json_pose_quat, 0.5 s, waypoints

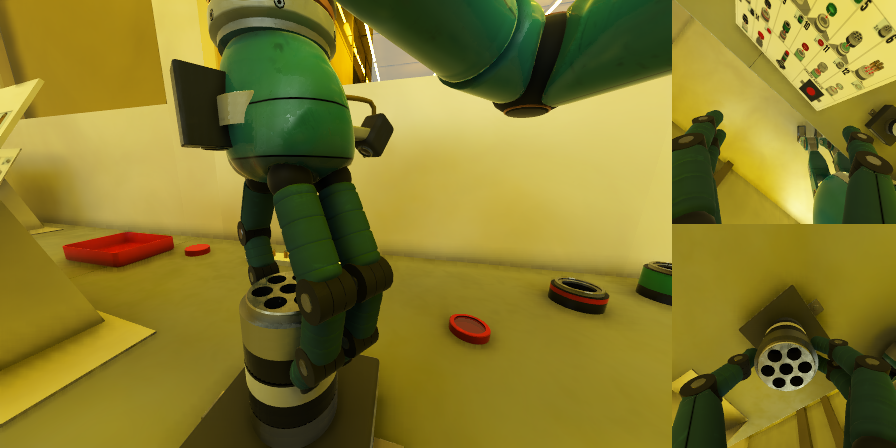R 322 -63 102, 1 0 -100, -96 -27 -1, 55, tips 0 -35 146, 12 37 147, -12 37 147. L 361 329 308, 24 0 -97, 0 -100 0, 126, tips 0 75 145, 12 -74 147, -12 -74 147. Base. Camera 191 -38 192, 89 -39 -22, -40 -91 0
{"right": {"position": [0.322, -0.063, 0.102], "rotation": [0.002, -0.796, 0.605, -0.003], "gripper": 0.055, "thumb": [0.000, -0.035, 0.146], "index": [0.012, 0.037, 0.147], "middle": [-0.012, 0.037, 0.147]}, "left": {"position": [0.361, 0.329, 0.308], "rotation": [0.001, -0.993, 0.002, -0.119], "gripper": 0.126, "thumb": [0.000, 0.075, 0.145], "index": [0.012, -0.074, 0.147], "middle": [-0.012, -0.074, 0.147]}, "base": [0.000, 0.000, 0.000]}

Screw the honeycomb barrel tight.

{"right": {"position": [0.322, -0.062, 0.102], "rotation": [0.000, -0.486, 0.874, -0.003], "gripper": 0.037, "thumb": [0.000, -0.016, 0.140], "index": [0.012, 0.020, 0.144], "middle": [-0.012, 0.020, 0.144]}}
